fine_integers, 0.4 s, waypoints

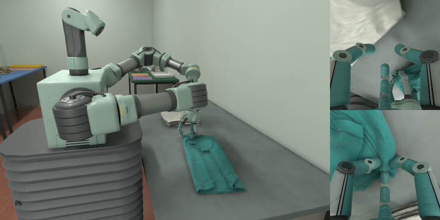R 494 135 16, 0 0 -100, -31 95 0, 19, tips 0 -17 145, 15 8 145, -15 9 145. L 552 284 89, 0 0 -100, 98 -21 0, 40, tips 0 28 147, 25 -14 147, -24 -14 147. Base. Camera 152 -730 473, 23 92 -32, 97 -23 2
49436,13531,1589,4864,-31021,-54,1857,0,-1728,14459,1470,843,14479,-1535,870,14540,55214,28392,8928,-24449,-19727,5,4026,0,2800,14699,2470,-1399,14664,-2412,-1422,14665,0,0,0

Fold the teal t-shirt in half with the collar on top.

49455,13489,1374,4850,-31006,-54,0,0,-791,14132,186,59,13843,-144,85,13805,55236,28382,8902,-24448,-19723,8,4015,0,2838,14702,2464,-1383,14669,-2396,-1425,14671,-1,18,5
